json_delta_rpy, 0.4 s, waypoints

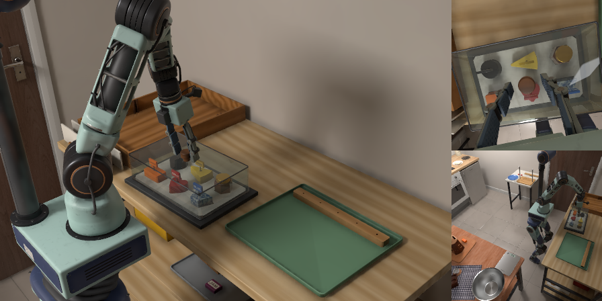R 407 167 133, 18 2 -98, 13 -99 1, 62. Base. Camera -410 -1037 947, 55 68 -49, 76 -65 -5

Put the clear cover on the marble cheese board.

{"arm": {"position": {"x": -2.8, "y": -0.8, "z": 35.3}}, "base": {"forward": -0.1, "left": 0.2, "turn_left": 0.0}}
